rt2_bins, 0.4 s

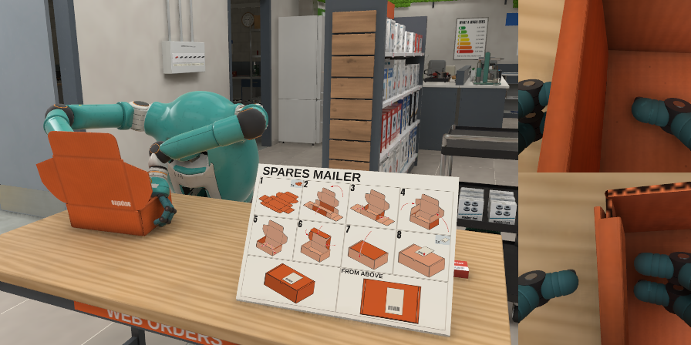R 477 -171 36, -48 -8 -87, 1 100 -10, 39, tips 0 -28 129, 12 29 130, -12 29 131. L 565 83 16, 53 10 -84, 0 -99 -11, 39, tips 0 28 129, 12 -26 130, -12 -29 130. Base. Camera 1725 821 501, -92 -31 -24, -32 95 -1

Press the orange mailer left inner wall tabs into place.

0 129 130 129 133 109 125 179 128 128 128 128 128 128 128 128 128 126 133 133 118 135 123 181 128 128 128 128 128 128 128 128 128 128 128 128
